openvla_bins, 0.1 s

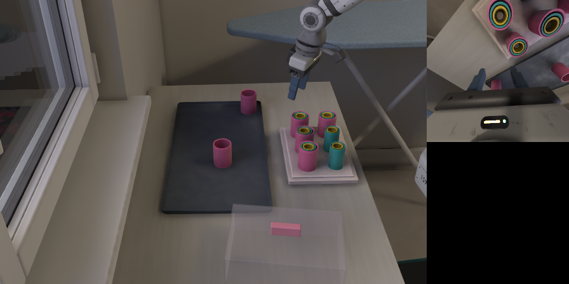R 230 -144 1403, -11 76 64, -53 50 -69, 56. Camera 821, -4 -82 -57

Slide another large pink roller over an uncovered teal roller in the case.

113 121 138 128 129 128 131
